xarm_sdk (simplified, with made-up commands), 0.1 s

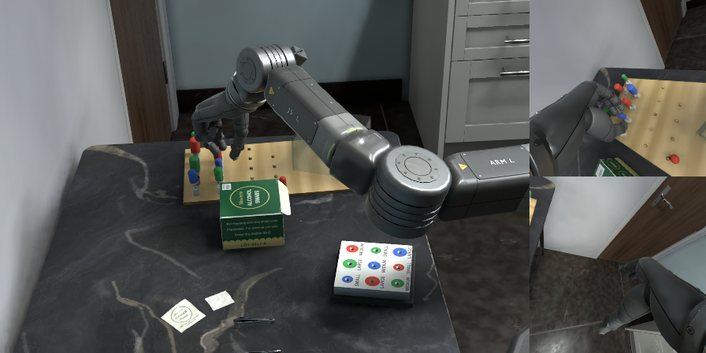R 565 -148 236, 0 0 -100, 100 0 0, 96, tips 15 -12 123, 21 106 124, 4 106 125, -13 107 122, -28 104 102. L 720 319 74, 5 -1 -100, -98 19 -5, 19, tips 15 -30 124, 24 -64 126, 6 -64 126, -10 -40 65, -22 -40 59. Camera 63 1330 796, 42 -73 -55, -88 -47 -5
right.set_servo_cartesian([565.2, -148.4, 236.2, -179.8, 0.1, 90.0])
right.set_gripper_position(850)
right.move_thumb(14.9, -12.0, 123.1)
right.move_index(21.1, 105.6, 124.2)
right.move_middle(4.0, 106.3, 125.3)
right.move_ring(-12.5, 106.7, 121.6)
right.move_little(-28.1, 104.3, 102.2)
left.set_servo_cartesian([720.0, 319.1, 74.4, -177.2, -0.1, -101.2])
left.set_gripper_position(165)
left.move_thumb(14.7, -30.1, 124.3)
left.move_index(23.8, -63.6, 125.9)
left.move_middle(5.8, -63.8, 125.5)
left.move_ring(-9.9, -40.4, 65.2)
left.move_little(-21.6, -39.6, 59.0)

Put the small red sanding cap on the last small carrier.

right.set_servo_cartesian([564.6, -148.1, 236.4, -179.8, 0.0, 89.9])
left.set_servo_cartesian([672.0, 305.5, 77.0, -177.3, -0.1, -99.3])
left.move_thumb(14.8, -29.3, 124.3)
left.move_index(23.8, -64.2, 125.9)
left.move_middle(5.7, -63.9, 125.5)
left.move_little(-20.6, -38.6, 59.9)
